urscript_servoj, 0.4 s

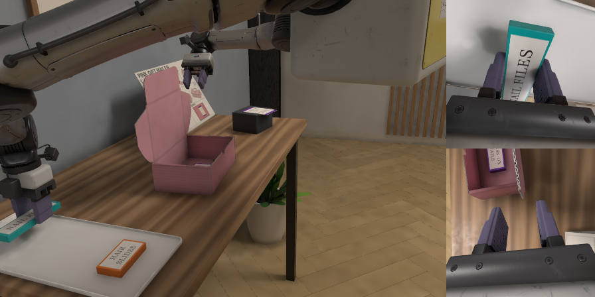R joints 68 24 -58 38 105 -99 -102, 651 -230 1003, -28 66 -69, 92 39 0, 40. L joints 66 49 -93 76 79 -65 -39, 557 374 839, 0 0 -100, -93 -36 0, 38. Torso joints 407. Base. Camera -195 646 1207, 61 -72 -34, -78 -63 -5
servoj([1.1949, 0.4253, -1.0067, 0.6567, 1.8324, -1.7270, -1.7735]) # right
rq_move(146) # right
servoj([1.1472, 0.8500, -1.6245, 1.3269, 1.3785, -1.1406, -0.6776]) # left
rq_move(151) # left
set_torso([0.407])
set_base([0.000, 0.000, 0.0000])

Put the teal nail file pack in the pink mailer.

servoj([1.1956, 0.4242, -1.0069, 0.6549, 1.8320, -1.7271, -1.7741]) # right
servoj([1.1703, 0.9235, -1.6262, 1.7194, 1.2689, -1.2374, -0.3511]) # left
rq_move(178) # left
set_base([0.000, 0.000, 0.0001])
